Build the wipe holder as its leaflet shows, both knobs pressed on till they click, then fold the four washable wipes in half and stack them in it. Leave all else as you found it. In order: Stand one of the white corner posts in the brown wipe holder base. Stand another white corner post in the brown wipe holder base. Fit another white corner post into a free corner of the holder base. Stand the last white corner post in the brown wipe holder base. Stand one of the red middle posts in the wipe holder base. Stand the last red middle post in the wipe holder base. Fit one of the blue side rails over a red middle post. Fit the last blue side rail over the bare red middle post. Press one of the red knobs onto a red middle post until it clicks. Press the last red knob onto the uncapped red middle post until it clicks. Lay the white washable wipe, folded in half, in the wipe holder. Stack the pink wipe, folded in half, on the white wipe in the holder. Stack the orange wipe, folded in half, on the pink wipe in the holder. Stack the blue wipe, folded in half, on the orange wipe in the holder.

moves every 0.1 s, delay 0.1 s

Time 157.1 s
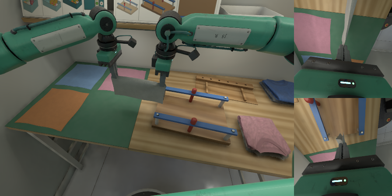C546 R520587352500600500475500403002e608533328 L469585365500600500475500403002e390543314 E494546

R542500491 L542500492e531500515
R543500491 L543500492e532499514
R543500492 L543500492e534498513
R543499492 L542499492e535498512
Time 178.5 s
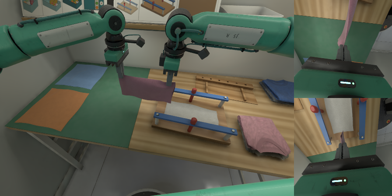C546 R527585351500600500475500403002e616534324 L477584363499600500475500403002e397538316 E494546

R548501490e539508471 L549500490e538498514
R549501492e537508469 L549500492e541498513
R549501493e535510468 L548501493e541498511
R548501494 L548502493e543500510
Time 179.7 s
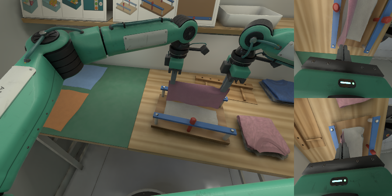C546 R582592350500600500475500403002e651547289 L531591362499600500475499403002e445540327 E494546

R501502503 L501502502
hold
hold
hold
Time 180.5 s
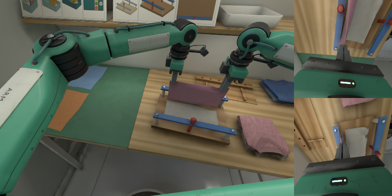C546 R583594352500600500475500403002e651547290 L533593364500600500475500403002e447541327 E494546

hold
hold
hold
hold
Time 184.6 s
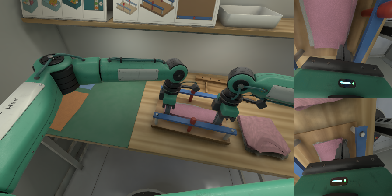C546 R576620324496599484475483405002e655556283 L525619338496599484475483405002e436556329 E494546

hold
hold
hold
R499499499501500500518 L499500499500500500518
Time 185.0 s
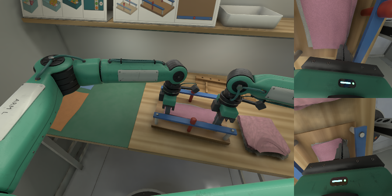C546 R576621324496598483475482405002e655556283 L525620337496598483475483405002e436557329 E494546

hold
R499499499500500500500
hold
L500498499
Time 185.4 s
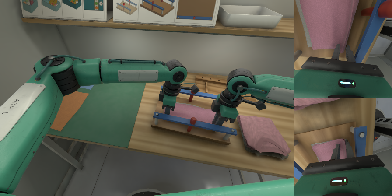C546 R575621324496599483475483405020e655556283 L525620337495598483475482405020e436557329 E494546

R499494500e500496501 L500493500
R500488501e499493501 L500487501
R500480502 L500481502
R500477502 L500478502e501487499
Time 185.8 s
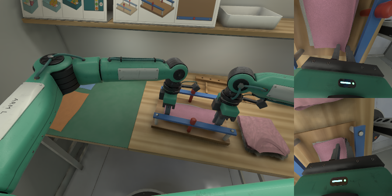C546 R576618325496599483475483405020e655555283 L525617338496598483476482405020e436556329 E494546

R500482501 L500482502
hold
hold
hold
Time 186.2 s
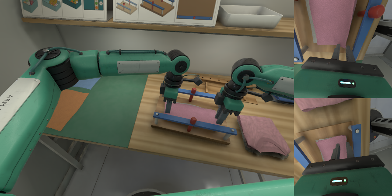C546 R576612325496599483475483405020e655553283 L526611339496598483475482405020e437551329 E494546

hold
R495494509502500500503 L495494508502500499503
R490489520504500499504 L489489518504500499504
R481487526505500498500 L481486525506500498500
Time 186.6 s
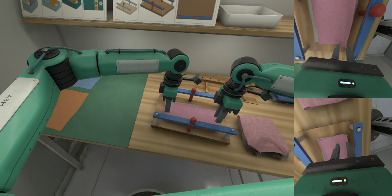C546 R575611328496599485475484404024e655553284 L524610341496599485475484404024e436551329 E494546

R474488526506500498500 L474488525506500498500
R465490523506500500500 L465491522506500499500
R457493520507500501505e475490537 L457494520507501501505e465491494
R451497518507500502500e470490539 L451496518507501502500
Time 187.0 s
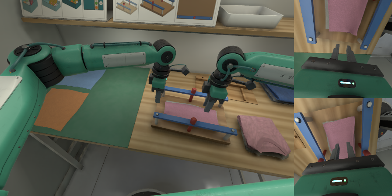C546 R563607338497600493475492404029e648550296 L513606351498600493475493403029e427548327 E494546

R448497517507501503500 L448497517506500503500
R447498516505501504500 L446499516505500504500
R447498515504500504504 L447499515504500504504
R448499514503500504500 L448499514503500504500e468495488
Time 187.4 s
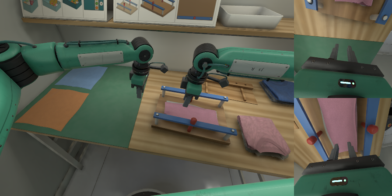C546 R542606346493600501474499403033e635547312 L492606359493600501474500403033e411546323 E494546

R448500512502500505500e462496530 L448500513502500505500
R448501511502500505500e461498528 L447500512501500505500
R448500511502500505504 L447502510501500505504
R448502511501500505500 L448502510501500505500
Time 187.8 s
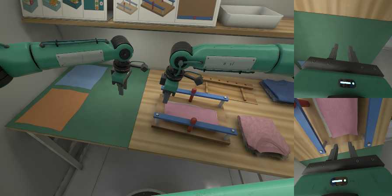C546 R521607351487599504474500403037e620545325 L470606364487599504475500403037e397544318 E494546

R448502511501500505503 L448502510501500505503
R449502509502500505500 L449502510501500505500
R449502508502499505500 L449503508502500505500e477500485
R449502506502499505500 L449503505502499505500e476499483
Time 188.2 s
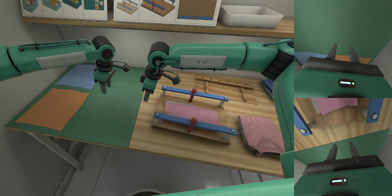C546 R500608356481598505474500403040e603547334 L449607369480598505474500403040e386544311 E494546

R449503504502499505500 L448502503502499504500e476500482
R449503501502499505500 L448503499501499504500e476502481
R448503499501499505500 L448504497501499505500e476503480
R448503497501499505500 L448504494501498505500e477502479
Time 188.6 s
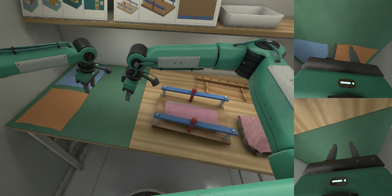C546 R478609357474596507476500403040e586549339 L428609370475596507476500403040e375544303 E494546

R449504496501498505500 L448504493501498505500
R450505496502498505500 L448505493501499505500
R449505496502499504500e455507502 L448505493501499504500
R449506496501499504500e453507500 L448506494501499504500
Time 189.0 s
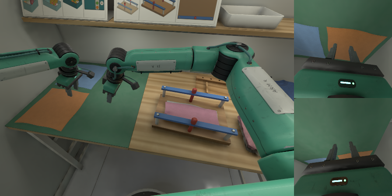C546 R457612356468594507478500402040e569553342 L406611367468595508477500403040e365545293 E494546

R449506497501499504500 L449506495501499503500
R451507498501499503500 L451507496501499503500
R450508499501499503500 L451508496501499503500e488505483
R450509498501499503500 L451510496501499503500
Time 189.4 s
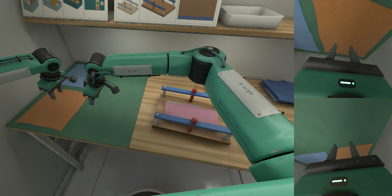C546 R435615355464593507480500402040e550556341 L385615366464593508479500402040e357548283 E494546

R451510498 L451511497501499503500
R455510499501500502500 L455511497
R460509499501500502500 L461510497500499502500
R469507499501499502500 L469507497
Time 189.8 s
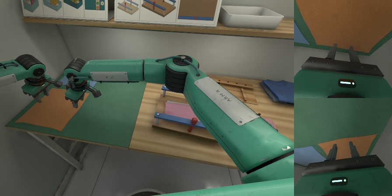C546 R415620355462592508480500402040e530560336 L365620365462592508480500402040e353551275 E494546

R477505499 L477505498
R488503499 L488502498
hold
hold
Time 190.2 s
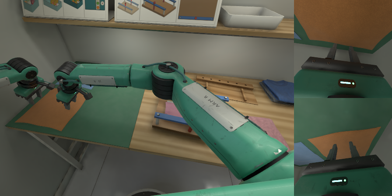C546 R407622354461592508481500402040e520563331 L356622364461592508481500402040e351552272 E494546

hold
hold
hold
R502499499 L502499500e502496503
R503498499 L503498500e502496503
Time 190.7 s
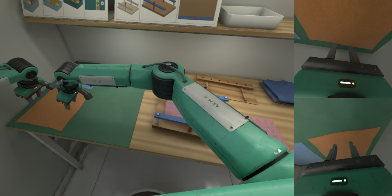C546 R407622355460592508481500402040e520563331 L357622364461592508481500402040e351552272 E494546

hold
hold
hold
R500505498 L500503499
R500510498500501501500 L500508499500500501500
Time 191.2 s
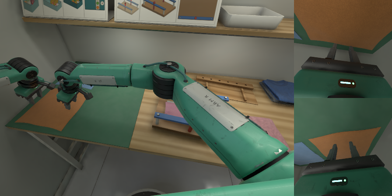C546 R407622355460591508481500402040e520563331 L357622364461592508481500402040e351551272 E494546

R500513498 L500510500500501501500
R500511499 L501509500
R500507499 L501505499
R500502499500501500500
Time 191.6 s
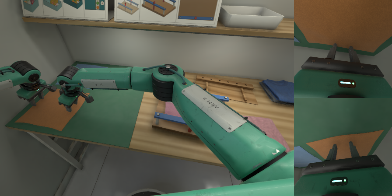C546 R407627354460591508480500402040e520566331 L357626364460591508480500402040e352553273 E494546

R501499499
R501498499500500500500
hold
hold
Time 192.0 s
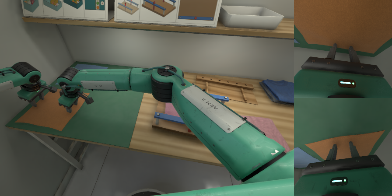C546 R406628354460591508480500402040e519566331 L357627364460591508480500402040e352553273 E494546

hold
R502500499 L501500499
R502501499 L501501499
R501502499 L501502499
R501502499 L501502499
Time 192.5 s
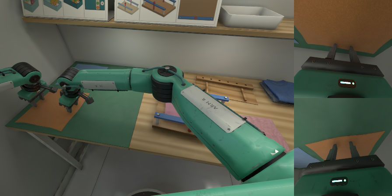C546 R406628354460591508480500402040e519566331 L357627364460591508480500402040e352553273 E494546

R501502499 L501502499
R501502499 L501502499
R501502499
R501502499500500500495 L501503499500500500493
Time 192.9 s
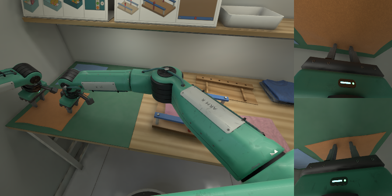C546 R406629354460591508480500402040e519567331 L357628364460591508480500402040e352553273 E494546

R501503499
L501502499
hold
R501502500
R501502500500500500497
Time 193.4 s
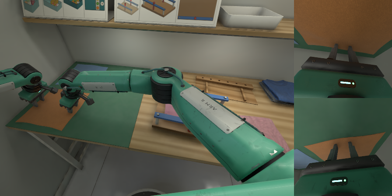C546 R406629354460591508480500402035e519568331 L356628365460591508480500402034e351554274 E494546

R501502500500500500509
hold
R501502500500500500494 L501502500500500500495
hold
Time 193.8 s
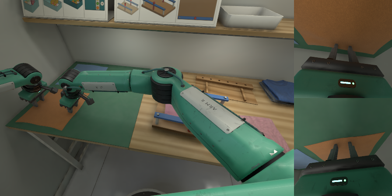C546 R406629354459591508480499402034e519568331 L356628365460591508480500402034e351554274 E494546

hold
hold
R502502500501501499495 L501502499500500500494
hold
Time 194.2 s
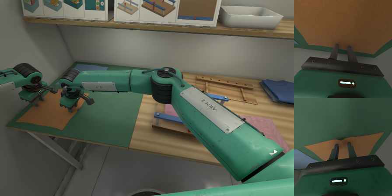C546 R406629354459591507480499402029e519568331 L356628365460591508480500402029e352554274 E494546

R501502500500500500494 L501503499500500499495
hold
R502502500500500500495 L501502499500500500494
hold
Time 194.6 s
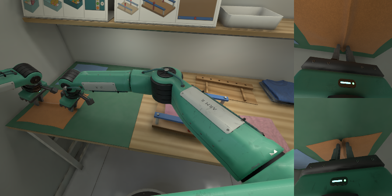C546 R406629354459591508480499402018e519568331 L356628365460591508480500402019e351554274 E494546

R502503500500500499495 L500502499499500500496
hold
R501502500500500500497 L500502499500500500496
hold
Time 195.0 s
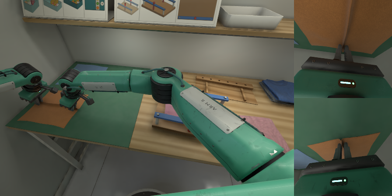C546 R406629354460591508480499402009e519568331 L356628365460591508480500402010e352554274 E494546

L500503499500500500495
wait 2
L501502499
hold
L500503499
R501503499
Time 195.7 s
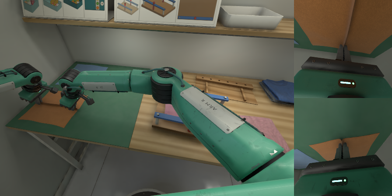C546 R406629355459591508480500402003e519568331 L356628365460591508480500402002e351554274 E494546

hold
R501502499 L500502499
hold
L500503499
hold
R501503499
L500502499
hold
R501502499500500499500 L500503499
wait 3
L500502499
R501503499
L500503499
R501502499
hold
hold
L500502499
hold
R501503499
L500503499
R501502499
hold
hold
L500502499
hold
R501503499
L500503499
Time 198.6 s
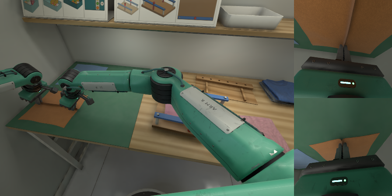C546 R406629354460591508480500402003e519568331 L356628365460591508480500402002e351554274 E494546

R501502499
hold
hold
L500502499
hold
hold
L500503499
hold
hold
R501503499 L500502499
hold
L500503499
R501502499
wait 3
L500502499
hold
hold
R501494499 L500494499
R502484499 L501484499
R502472499 L502472499500501500500
R504464498 L503464498
R505459498 L504459498
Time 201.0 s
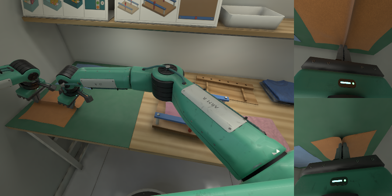C546 R407624354460591508480500402002e520564331 L357623364460591508480500402002e352552272 E494546

R507457499 L506457500e502485501
R511457502 L511456502
R517459503 L516458503
R521463503 L521464503500500500500
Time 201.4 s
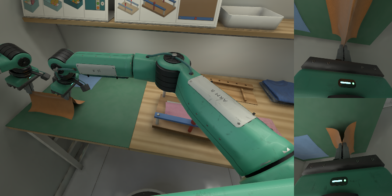C546 R409607355460591508480500402002e523555333 L359606365460591508479500402002e352547271 E494546

R525470502 L525470504
R530475502500501499500 L530475504
R537479502 L536478503500500499500e512488517
R542481502 L542481503e514487519
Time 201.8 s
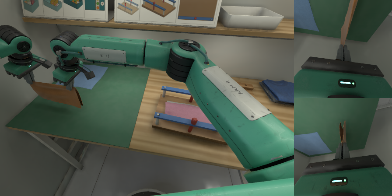C546 R419594356460591508479500402002e532548336 L369593366460591508479500402002e354542275 E494546

R545484502 L545483503499501499500
R545487502499500499500 L545487503
R544490501499500498500 L544490502500500499500
R542492501 L542493502500500499500
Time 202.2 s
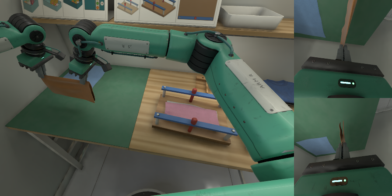C546 R436588358461592508479500402002e549544340 L386586368461592508478499402002e360537283 E494546

R542493501500501499500 L542493502e518492520
R543494501500501499500 L543493502500501499500e520491521
R544494500499501498500 L544493502500501498500
R543495500 L543494501
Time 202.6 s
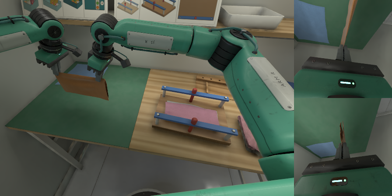C546 R453585358462592509478500402002e566542341 L403583369462592508478500402002e367534291 E494546

R543496500 L543496501
R544496500500500498500 L543496501500501499500
R544496499500501498500 L544496501499501498500e524495520
R541497499500501498500 L541497500e524496519
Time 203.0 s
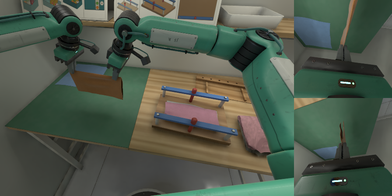C546 R471583359464593508477500403002e581542339 L421582370464593508477500403002e375533299 E494546

R537498499 L537497500500500499500e523496517
R530499499499500498500 L530499500500501499500
R522499499 L522498500
R512499499 L512499499500500499500
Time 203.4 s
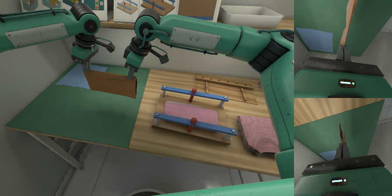C546 R485583359466594508476500403002e594543336 L436581371466594508476500403002e383531306 E494546

hold
hold
hold
hold
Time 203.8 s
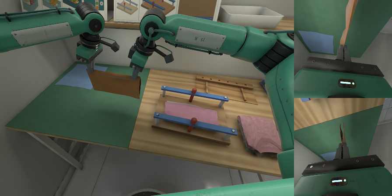C546 R488583359467594508477500403002e597543336 L439581371467594508477500403002e385531307 E494546

hold
hold
L499500499
hold
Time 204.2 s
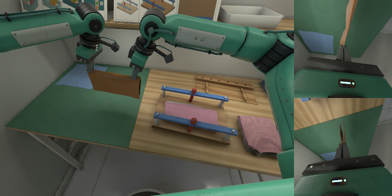C546 R488583359467594508477500403002e597543336 L439581371467594508476500403002e385531307 E494546

hold
hold
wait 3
R509499497 L509499497
R518499494500501500500 L518499496500501500500
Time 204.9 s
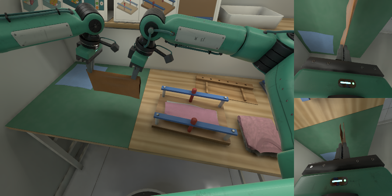C546 R488583359467594508477500403002e597543336 L439581371467594508477500403002e385531307 E494546

R528499492 L528499494
R533499491500501499500 L533499492500501499500e519497511
R537499491 L538499491
R539499490500501498500e533501483 L540499491
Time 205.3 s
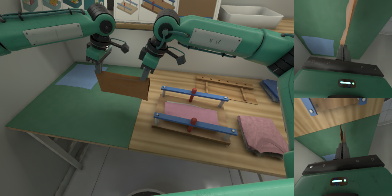C546 R500583356468594508475500403002e606544332 L450582368468594508475500403002e390530310 E494546

R540500490e533501481 L541499492500501499500e530489511
R540500490e533503480 L541500492e531485509
R540499490499500499500e532505479 L541499492500500498500e530489509
R540499490499500498500e531506478 L541500491
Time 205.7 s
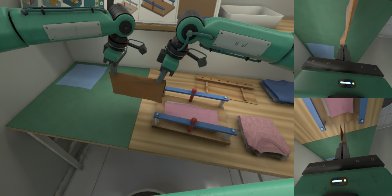C546 R516583353469595509474500403002e620544324 L467582365468595508475500403002e402526315 E494546

R540500491e530505476 L540499492500500498500
R540500491500500498500 L540500492
R541500491 L541500491500500498500
R541501491499500498500 L541501491
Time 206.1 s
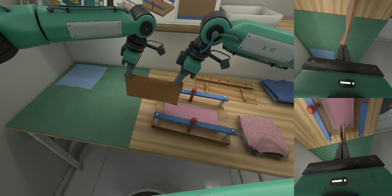C546 R533583349471595508474500403002e633546314 L485582363470595508475500403002e414525319 E494546

R541502491499500498500 L541501492
R540501492 L540502492500500498500e535502506
R540501493500500498500 L540502492e535502505
R540501493 L539501493e536503504
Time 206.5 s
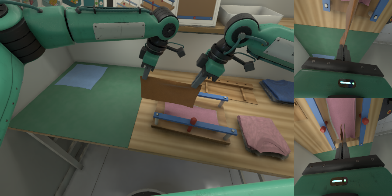C546 R550584346472596507474500403002e644549301 L502583360472596507475500403002e428525322 E494546

R540502495 L540502495500501499500e539505503
R542504497 L541503497e541507502
R543505500 L542505499e543507500
R541506503 L541506503500500500500
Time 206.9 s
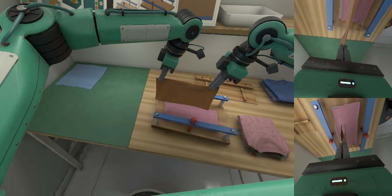C546 R568585345473596508474500403002e653553288 L519584358473596507474500403002e443527323 E494546

R532509507 L532509508
R522510512 L521511512
R512511515 L511512515
R506510514 L505510514
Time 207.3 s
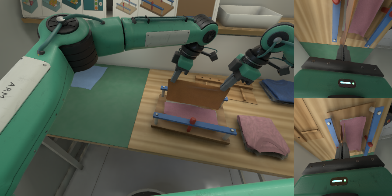C546 R580589349473596507475500403002e657555279 L531588362473596507475499403002e458531323 E494546

R502506508 L502506508
R501501502 L500501502
hold
hold
